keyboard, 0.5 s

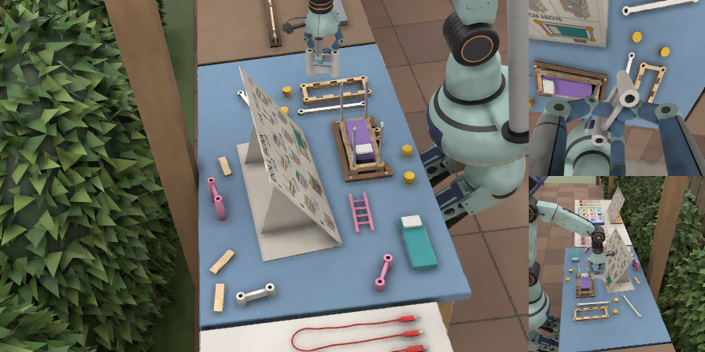R 62 945 1353, -1 100 3, 23 -3 97, 4, tips 0 -15 132, 5 5 132, -7 5 131. Base. Camera 1164, -7 71 70, 100 10 0

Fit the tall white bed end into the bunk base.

> d91 r19 s28 q16 x4 index -2 2 -2
